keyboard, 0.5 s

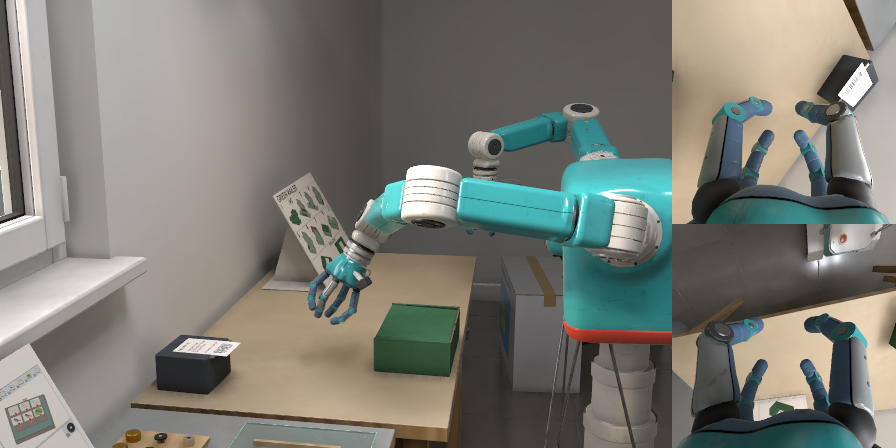R 374 467 2088, 0 100 0, -94 0 -35, 62, tips 0 -38 123, 37 0 123, 0 38 123, -38 0 123. L -30 531 1612, -50 86 -6, -36 -28 -89, 38, tips 0 26 123, 26 0 123, 0 -26 123, -26 0 123. Base. Camera 1410, 0 21 98, 100 1 0

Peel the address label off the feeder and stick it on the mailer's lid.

L> a91 f2 s71 k6 e28 j15 x1
